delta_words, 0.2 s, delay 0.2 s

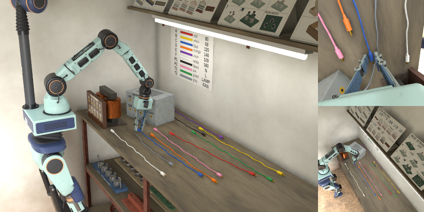R -123 941 2453, -18 98 0, -87 -16 -47, 24. Base. Camera 966, 0 31 95, 100 1 0

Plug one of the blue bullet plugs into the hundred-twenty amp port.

R left 1 down 2 near 1 close 7 B500500500
